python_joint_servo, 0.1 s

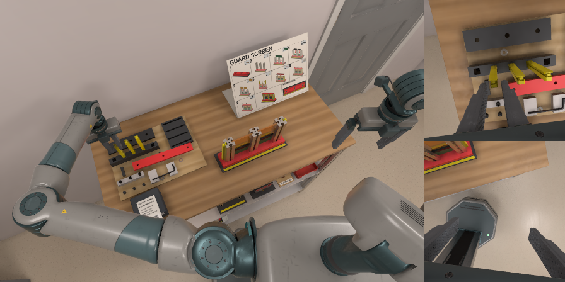R joints 108 47 -75 136 -60 100 -87, 380 -202 379, 0 0 -100, 0 -100 0, 128. L joints 107 83 -116 90 -88 82 30, 484 661 152, -2 0 -100, 41 -91 -1, 26. Torso joints 791. Base. Camera 24 229 1084, 46 3 -89, 1 -100 -3
right.servo_j([1.887, 0.828, -1.301, 2.372, -1.052, 1.748, -1.517])
right.gripper.move(0.128)
left.servo_j([1.869, 1.452, -2.030, 1.565, -1.533, 1.423, 0.525])
left.gripper.move(0.026)
torso.move(0.791)
base.move(0.000, 0.000, 0.000)

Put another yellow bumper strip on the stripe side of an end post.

right.servo_j([1.887, 0.828, -1.301, 2.373, -1.052, 1.748, -1.516])
left.servo_j([1.837, 1.449, -2.045, 1.564, -1.536, 1.372, 0.526])
